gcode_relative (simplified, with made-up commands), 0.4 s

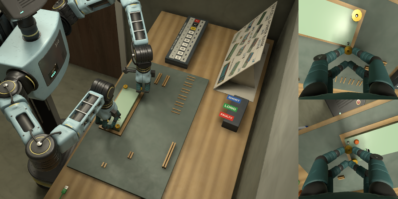R 373 -124 75, 0 0 -100, 43 90 0, 13, tips 18 -14 130, 19 15 131, -19 6 127, -19 -6 127. L 466 90 74, 0 0 -100, -12 99 0, 13, tips 18 15 130, 19 -15 130, -19 -7 127, -19 6 127. Base. Camera 716 -782 1199, -15 58 -80, 97 25 0

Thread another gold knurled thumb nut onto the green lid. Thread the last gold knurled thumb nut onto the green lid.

T1 G91 G1 X-3.6 Y1.5 Z0.4 A0.0 B0.0 C0.0 S0.0
T2 G91 G1 X-3.8 Y-1.4 Z0.3 A0.0 B0.0 C0.0 S0.0
